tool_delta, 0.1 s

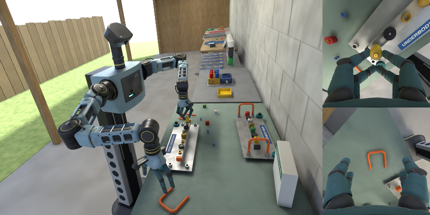R -86 587 599, 1 100 0, -63 0 77, 112, tips 18 -65 131, 19 65 131, -19 65 131, -19 -65 131. L 79 645 1189, 0 100 0, -86 0 -50, 21, tips 19 18 130, 19 -19 131, -19 -5 126, -19 5 126. Base. Camera 1607, -5 43 90, 99 12 0

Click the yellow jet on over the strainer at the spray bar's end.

R500500500t500501500i500499500m500500500r500500500 L500500502500500500485t500477490i499535480m500518490r500483489 B500500500
